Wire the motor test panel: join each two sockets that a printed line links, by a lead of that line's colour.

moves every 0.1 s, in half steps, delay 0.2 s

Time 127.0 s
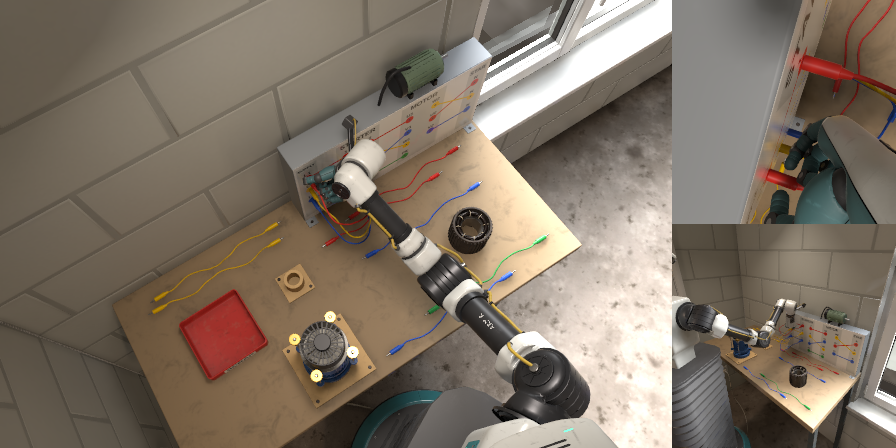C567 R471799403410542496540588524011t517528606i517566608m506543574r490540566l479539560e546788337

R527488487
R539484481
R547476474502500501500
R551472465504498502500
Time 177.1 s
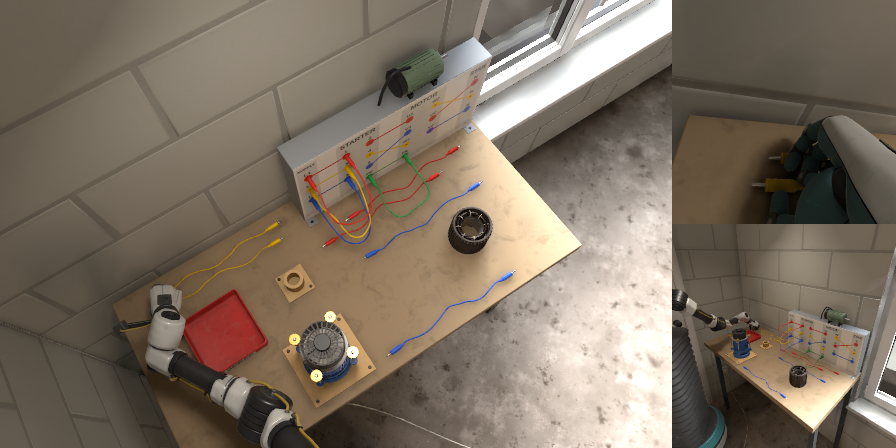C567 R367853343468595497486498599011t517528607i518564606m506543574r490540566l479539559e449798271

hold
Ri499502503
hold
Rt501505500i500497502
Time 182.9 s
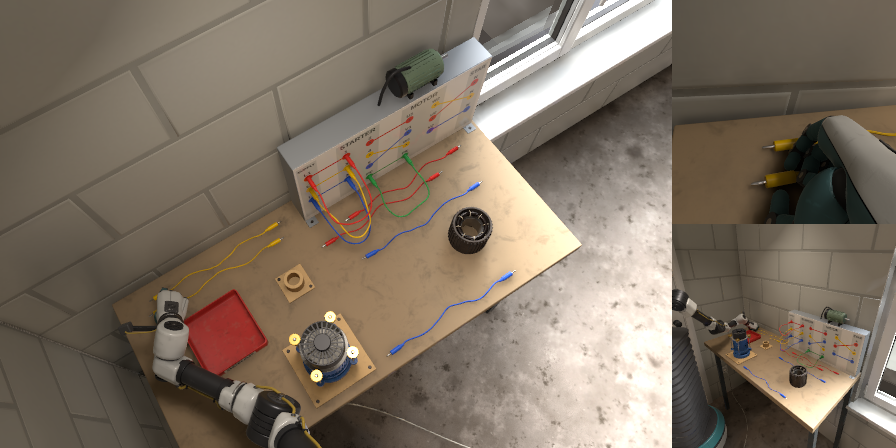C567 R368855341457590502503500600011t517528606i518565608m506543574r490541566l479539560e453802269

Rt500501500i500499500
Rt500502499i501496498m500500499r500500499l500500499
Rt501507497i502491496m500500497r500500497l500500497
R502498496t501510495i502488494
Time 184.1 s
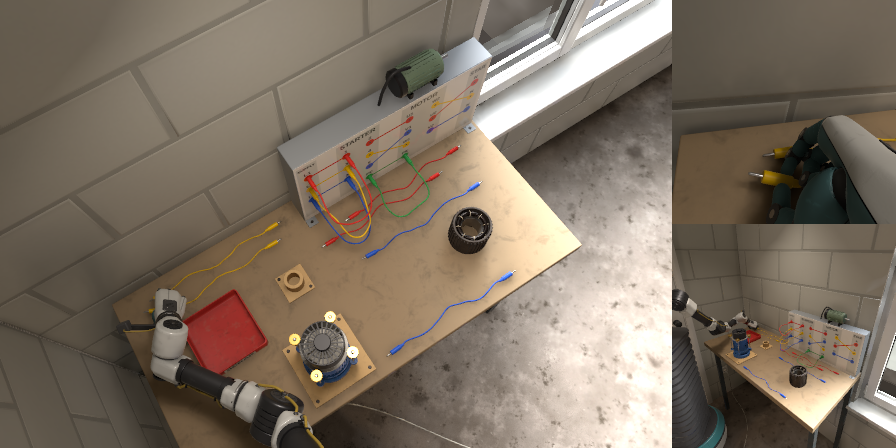C567 R367851341455589501503500600001t518534606i519557608m507543567r491540559l479540554e455803270

Rm500501498r500501499l500501498
hold
hold
R503484499502504501500t500506498m500501499r500501499
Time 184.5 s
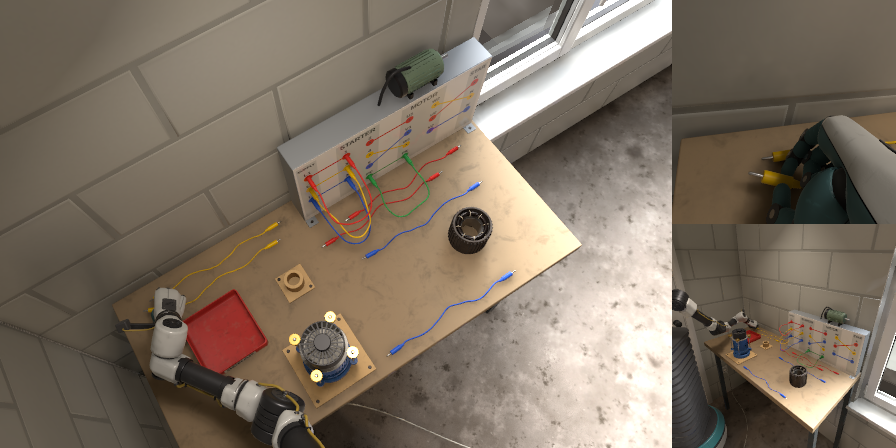C567 R367849341455589501503500600001t518534606i518557608m507544564r490541557l478541551e456803270

R506470501504508502500
R510444503508518502500
R514418507512526504500i501494497r500502499
R517396511516534504500
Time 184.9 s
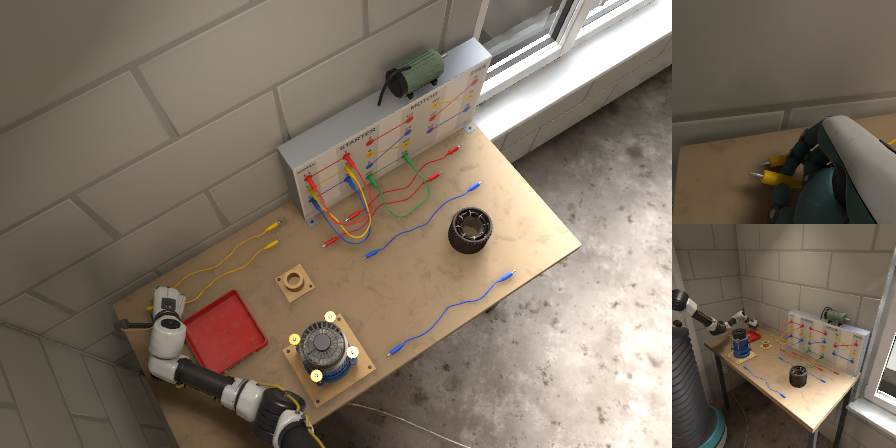C567 R368846342455589505507498600001t518535606i518557608m507545562r490542556l478541551e456803270

R520382514517540502500t501507496i502493496
R520374514519542503500t501508496i502492496
R520370514519542503500t501509495i502491495
R521372513518540505500t501510494i501490494
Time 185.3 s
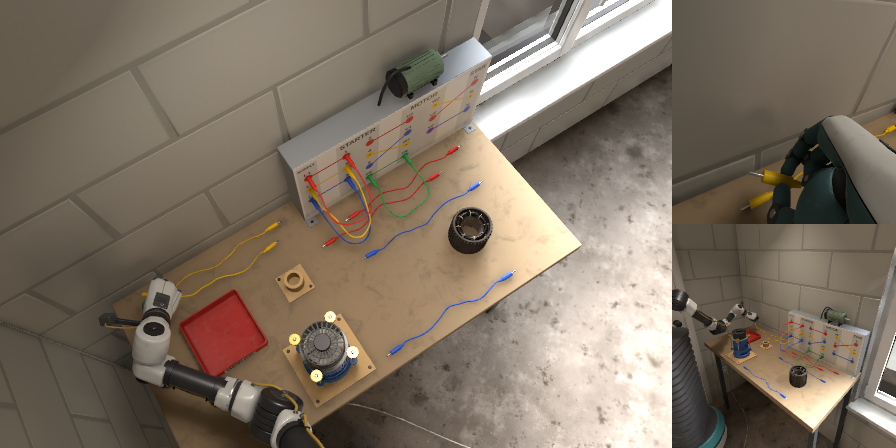C567 R372825346456586525531488594001t518535606i519557608m507545562r490543556l478541551e455802270

R521368513516536504500t501512494i501489494
R520370510512528504500
R519368507509520504500
R518370505506512505500t501509495i501491495
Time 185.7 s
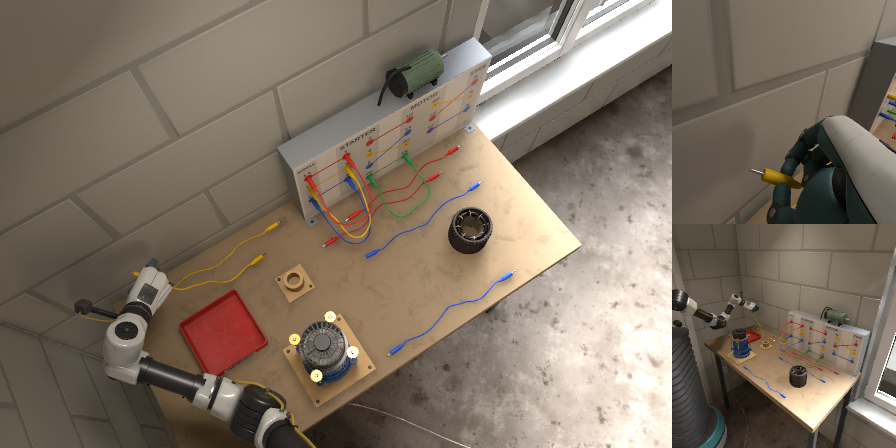C567 R376799350463581546555479581000t518535606i519556608m507545562r490543556l478541551e447796271

R519370503504506504500t500505497i499495497l500501500
R518368500503504504500
R517368497502502505500i500495497
R519380485506500505500t500505498
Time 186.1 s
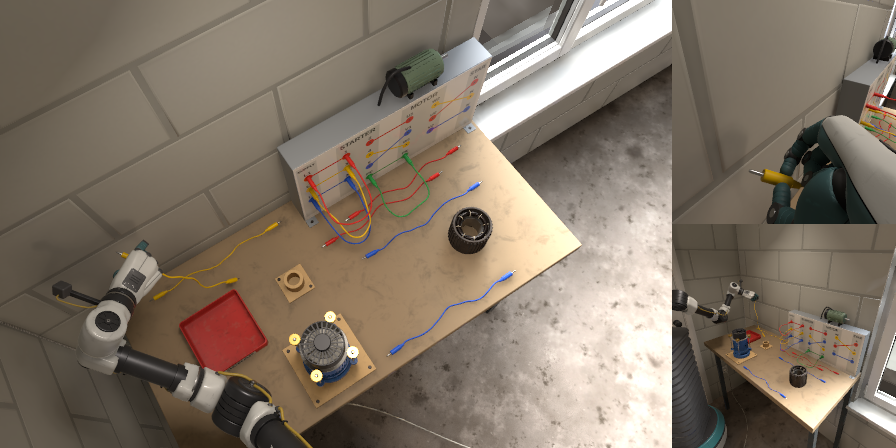C567 R379773351465578552562478575001t518535606i519556608m507545562r490543555l478542551e440787274

R523398467513498505500
R526426439523494503500
R531448412532490503500
R532470391538488501500t500506497
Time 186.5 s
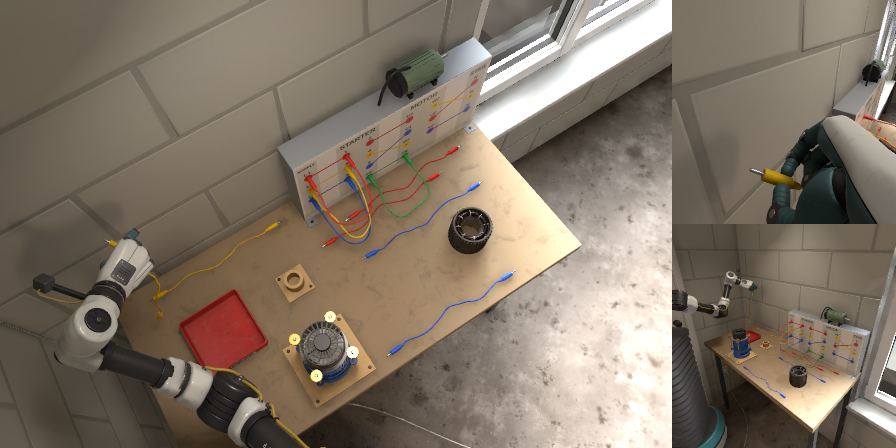C567 R383750347462573556563476574001t518535606i519556608m507545562r490544555l478542551e435779275

R534480378542488501500t500508496i501493496
R533484376544488502500t501509496i502492496
R535486377544486502500t501510495i502491495
R534488383542486501500t501511495i502490494
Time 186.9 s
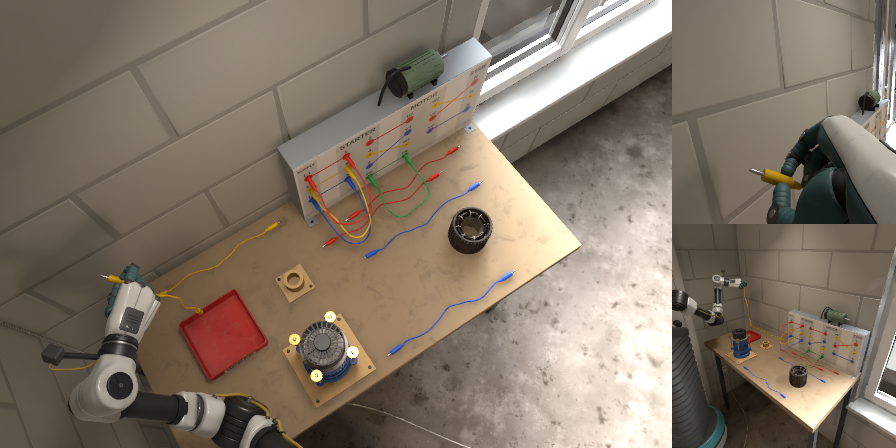C567 R389744326456556570557457570001t518535606i519556608m507545562r490544555l478542551e438792266

R532488393538488501500t501511494i502489493
R524490416529490501500
R515492443520494501500
R506496470513496502500
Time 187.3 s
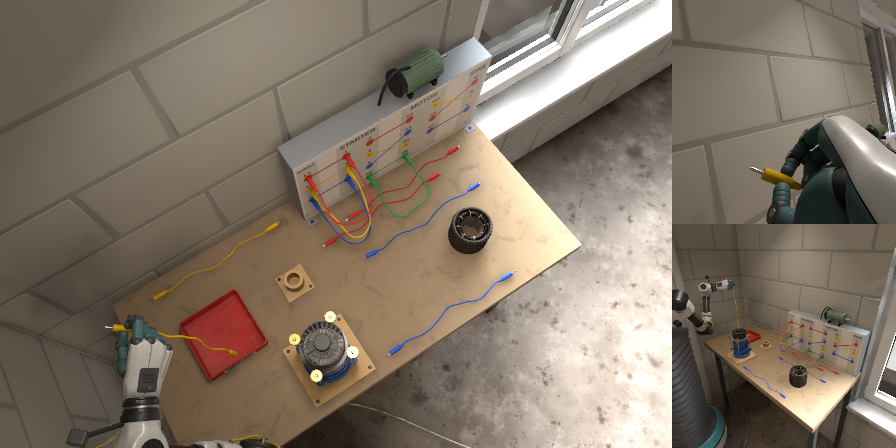C567 R396740304449535579552440561000t518535606i519556607m507545562r490544555l478542551e446807247

R502498487i502490494
Rt500507497i502493496
Rt500504498i501495497
hold
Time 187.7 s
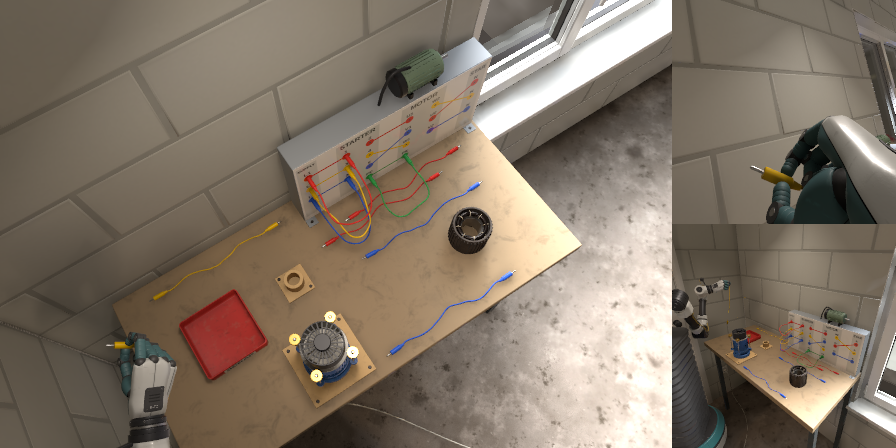C567 R397740299447529580551436557000t519536606i519556607m507545562r490544555l478542551e449811239

hold
hold
R500498496
hold
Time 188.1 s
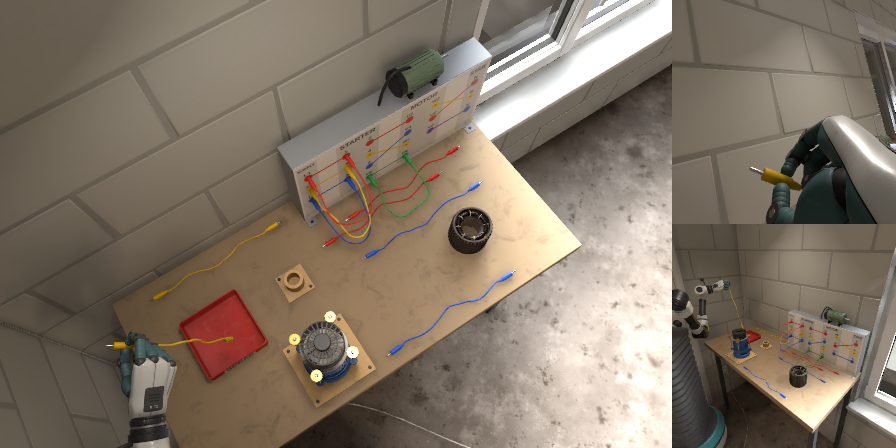C567 R397740299447529580551436557001t518535606i519556607m507545562r490544555l478542551e449811238

hold
hold
hold
hold
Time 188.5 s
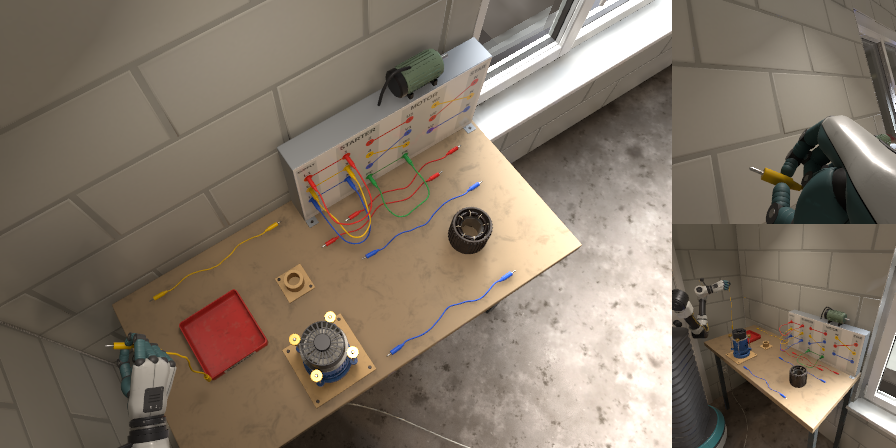C567 R397740299447529580551436557001t519535606i519556607m507545562r490544555l478542551e449811238

B497497499
B491492497
R505496498 B484486496
R511496501500500500500 B478481494
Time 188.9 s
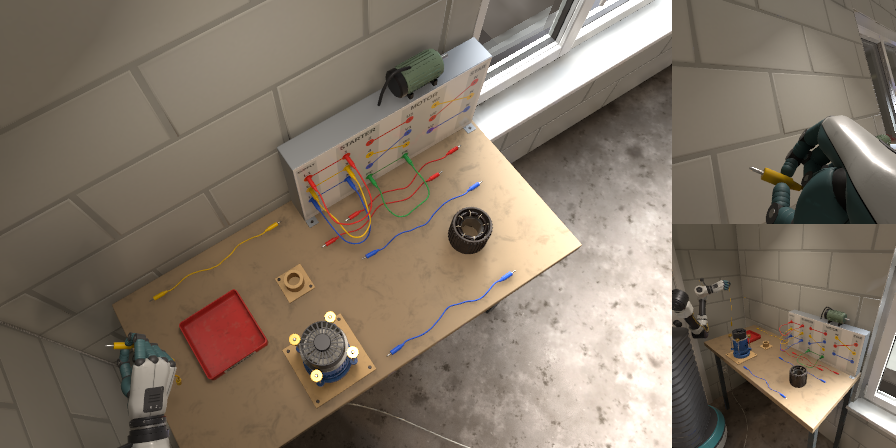C567 R397740299447529580551436557001t519535606i519556607m507545562r490544555l478542551e450811238

B472476492
B469473491
B467471491
B466470490
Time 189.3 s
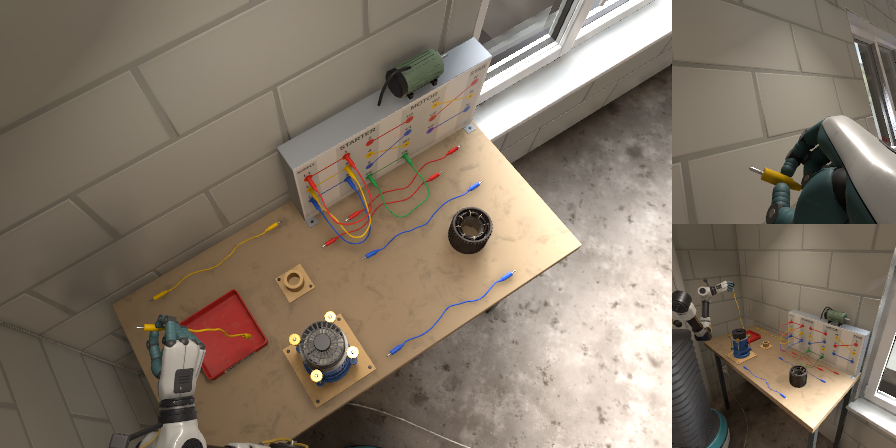C567 R412740308449529581552436556001t519535606i519556607m507545562r490544555l478542551e461811245

B467471490
B469473491
B473476492
B478481494
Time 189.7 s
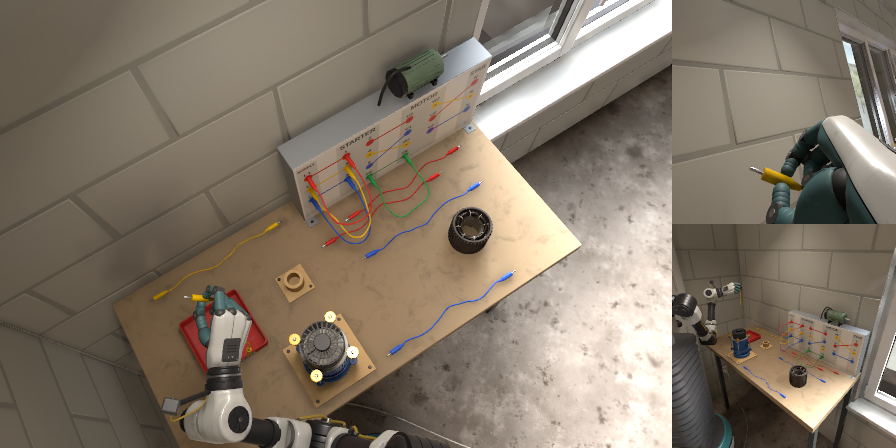C567 R432740321451529582554436555001t519535606i519556607m507545562r490544555l478542551e479811256

B484486495
B490492497
B496496499
B496496499
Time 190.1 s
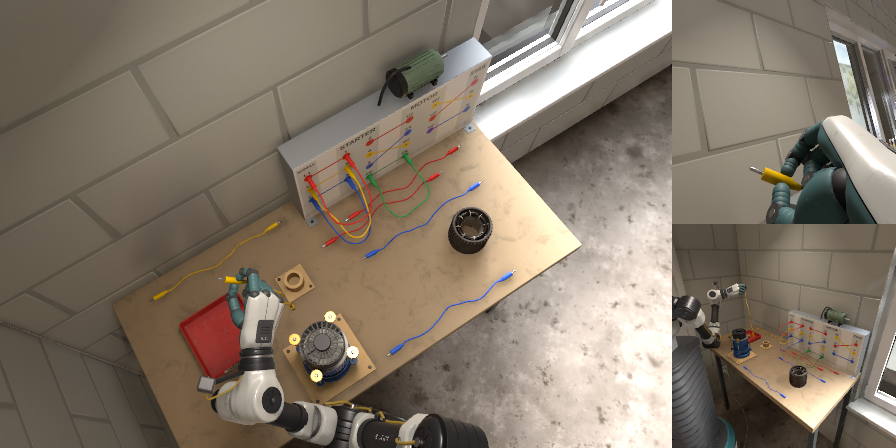C567 R445740328452529583555436554001t519535606i519556607m507545562r490544555l478542551e491811262

B491490497
R505498503 B484484495
B478478494
B474473492
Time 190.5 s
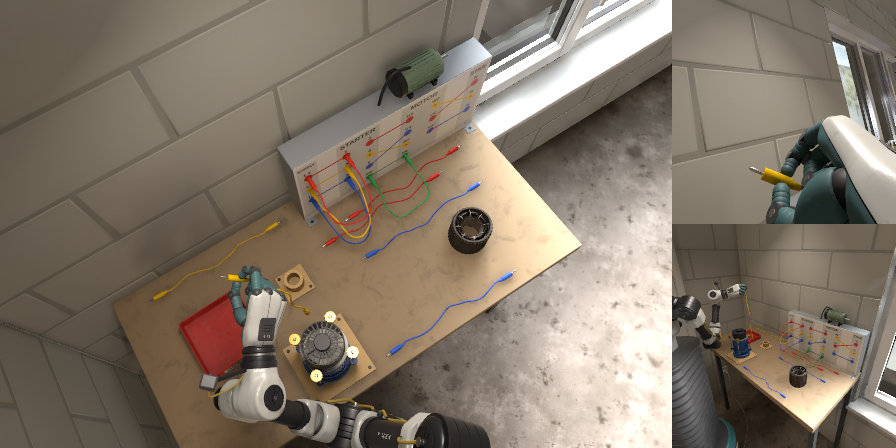C567 R446740329453529583555435553001t519535606i519556607m507545562r490544555l478542551e495811265

B471470491
B469468490
Rt499505498 B469469491
B471470491
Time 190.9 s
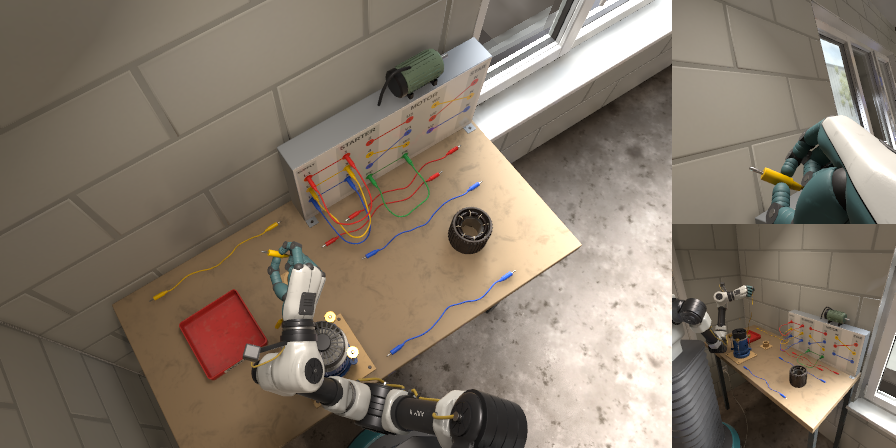C567 R465740342455529585556436552001t519535606i519556607m507545562r490544555l478542551e509811274

B473472492
B476475492
B480480494
B486485495
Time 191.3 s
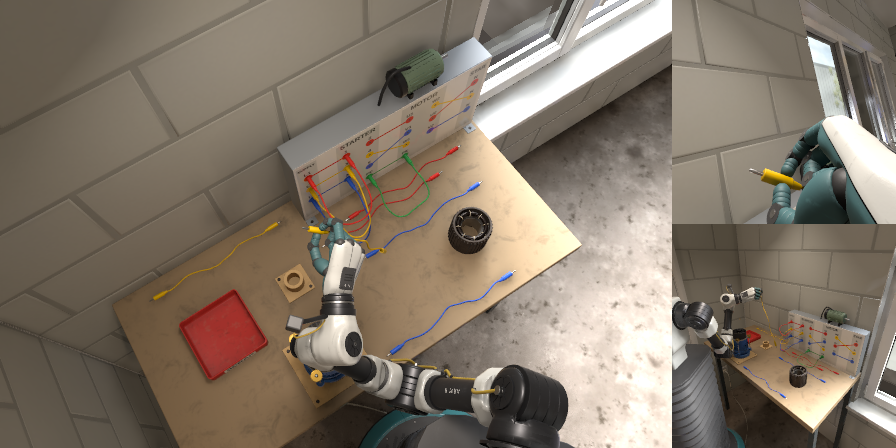C567 R484740352457529586558436551001t518535606i519556607m507545562r490544555l478542551e526811284

B491491497
B496496499
B496495499
B492490497
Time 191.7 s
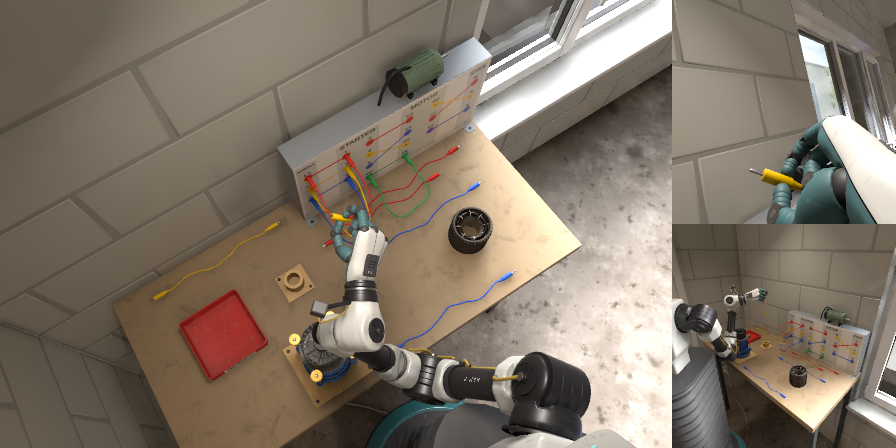C567 R493740357458529586558436550001t518535606i519556607m507545562r490544555l478542551e535811289

B486484495
B481478494
B476472492
B473469491
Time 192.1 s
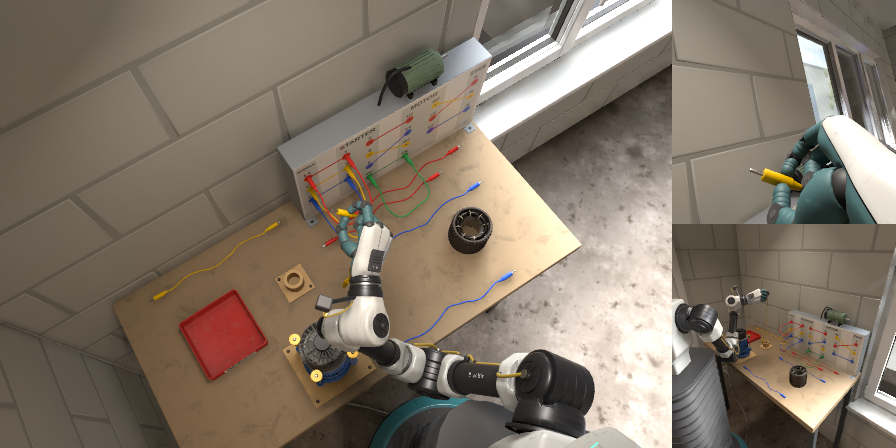C567 R497740361460529587559435549001t518535606i519556607m507545562r490544555l478542551e540811293

B472467491
B472467491
B473468491
B474471491
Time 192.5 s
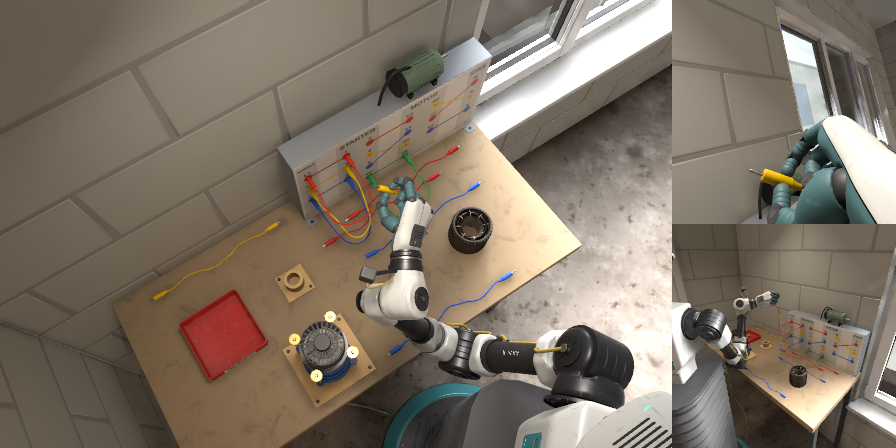C567 R517740373462529588560436548001t518535606i519556607m507545562r490544555l478542551e556811302

B477474492
B481478493
B486483495
B491489497
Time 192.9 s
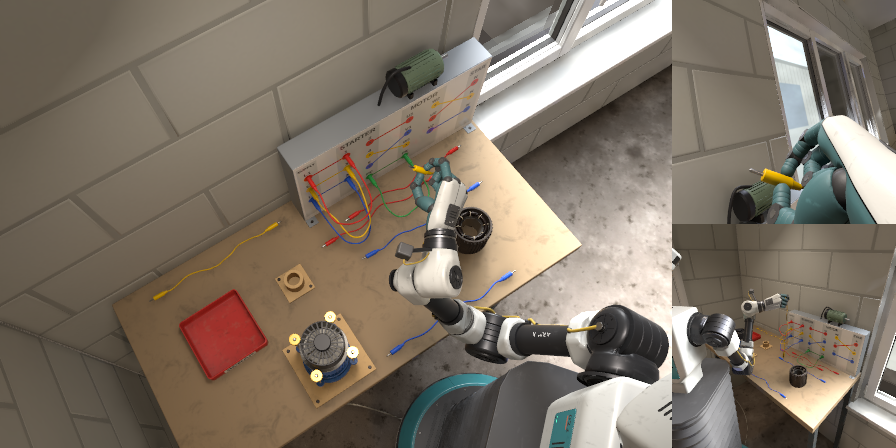C567 R534740382464529589561436546001t518535606i519556607m507545562r490544555l478542551e572811311

hold
hold
hold
hold
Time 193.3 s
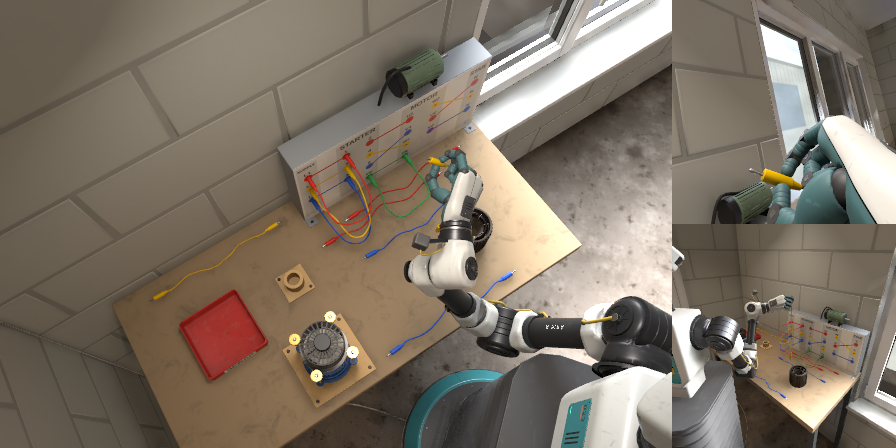C567 R540740385464529589562436546001t518535606i519556607m507545562r490544555l478542551e578811314

hold
hold
hold
hold
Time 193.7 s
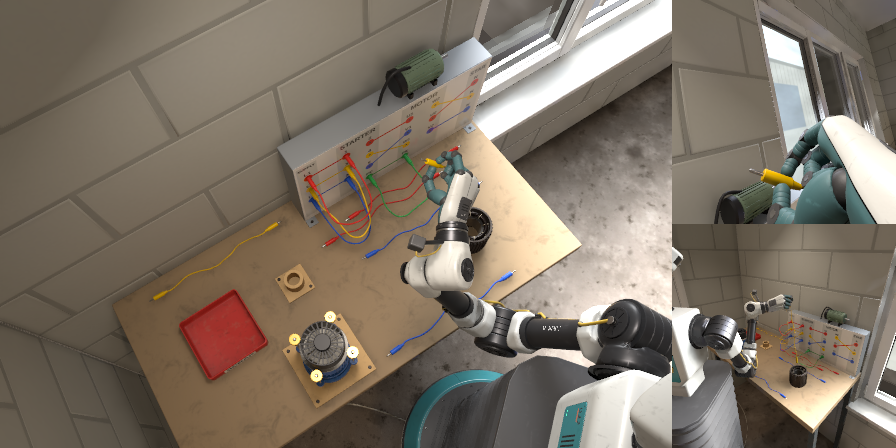C567 R539740385464529589562436546001t518535606i519556607m507545562r490544555l478542551e578811315

hold
hold
R499500502496496503500
R498506508491490504500
